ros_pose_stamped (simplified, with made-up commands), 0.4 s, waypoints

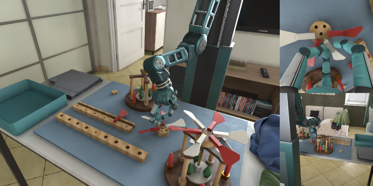R 440 -66 61, 16 -12 -98, 30 -94 16, 12, tips 0 -7 151, 25 15 153, -6 4 153. Base. Camera 1016 179 566, -74 -43 -52, -51 86 1
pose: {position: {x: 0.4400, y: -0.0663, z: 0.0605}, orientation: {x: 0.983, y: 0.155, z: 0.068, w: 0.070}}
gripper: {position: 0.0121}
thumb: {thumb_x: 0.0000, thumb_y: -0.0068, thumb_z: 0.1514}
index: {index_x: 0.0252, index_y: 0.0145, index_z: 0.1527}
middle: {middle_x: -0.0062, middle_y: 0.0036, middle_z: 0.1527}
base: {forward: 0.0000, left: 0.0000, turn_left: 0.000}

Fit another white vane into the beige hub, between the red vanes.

pose: {position: {x: 0.4454, y: -0.0636, z: 0.0750}, orientation: {x: 0.986, y: 0.156, z: 0.044, w: 0.045}}
gripper: {position: 0.0000}
thumb: {thumb_x: 0.0000, thumb_y: -0.0056, thumb_z: 0.1523}
index: {index_x: 0.0172, index_y: 0.0098, index_z: 0.1527}
middle: {middle_x: -0.0047, middle_y: 0.0025, middle_z: 0.1529}
base: {forward: 0.0002, left: 0.0000, turn_left: 0.000}
